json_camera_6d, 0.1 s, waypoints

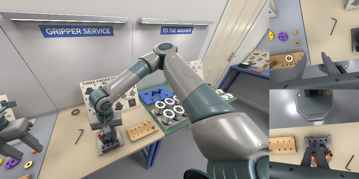R -121 253 478, 0 82 57, -98 12 -16, 14. L -435 260 372, 0 82 57, 91 -23 34, 54. Base. Camera 587, 0 -82 -57
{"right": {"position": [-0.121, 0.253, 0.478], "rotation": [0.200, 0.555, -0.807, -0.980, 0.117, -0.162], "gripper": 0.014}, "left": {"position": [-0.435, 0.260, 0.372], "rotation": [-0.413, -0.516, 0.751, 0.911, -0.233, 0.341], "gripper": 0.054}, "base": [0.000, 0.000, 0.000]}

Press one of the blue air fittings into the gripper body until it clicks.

{"right": {"position": [-0.148, 0.284, 0.484], "rotation": [0.247, 0.551, -0.797, -0.969, 0.137, -0.205], "gripper": 0.000}, "left": {"position": [-0.435, 0.260, 0.372], "rotation": [-0.413, -0.516, 0.751, 0.911, -0.233, 0.341], "gripper": 0.054}, "base": [0.000, 0.000, 0.000]}
